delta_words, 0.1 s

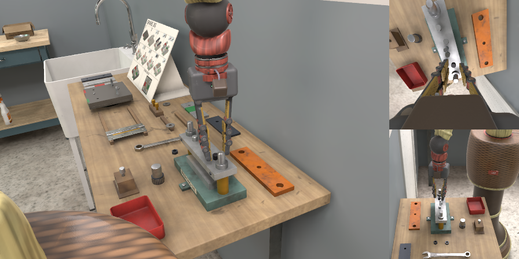R 17 360 611, 0 100 0, 99 0 16, 30. Camera 483, -4 46 89, 100 8 0

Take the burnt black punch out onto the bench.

R left 1 down 8 tipaway 0
